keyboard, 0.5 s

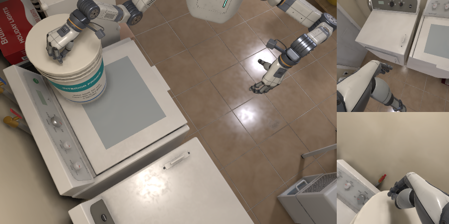R -326 823 513, -28 93 -24, -70 -37 -62, 0, tips 12 52 119, 21 50 125, 2 50 125, -12 51 122, -27 53 110. L 445 830 491, -15 86 48, 19 -46 87, 96, tips 15 12 123, 21 -106 124, 4 -106 125, -13 -107 122, -28 -104 102. Camera 2167, 9 93 35, 99 -10 0

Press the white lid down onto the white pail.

R> a14 r1 e1 thumb -5 -24 17 index 3 15 10 middle 0 7 4
